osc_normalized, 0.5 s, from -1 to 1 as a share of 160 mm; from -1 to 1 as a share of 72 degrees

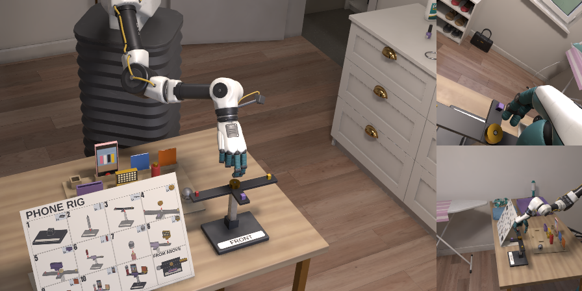R 472 -608 230, 0 0 -100, 44 -90 0, 36, tips 15 21 124, 24 72 125, 6 72 126, -10 40 66, -21 39 59. Base. Camera 660 -2099 1373, -13 80 -58, 98 20 5

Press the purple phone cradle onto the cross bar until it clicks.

[-0.066, 0.351, 0.379, -0.004, -0.001, 0.200, 0.26, 0.000, 0.000, 0.000, 0.000, 0.000, 0.000, 0.000, 0.000, 0.000, 0.000, 0.000, 0.000, 0.000, 0.000, 0.000, 0.000, 0.000, 0.000]
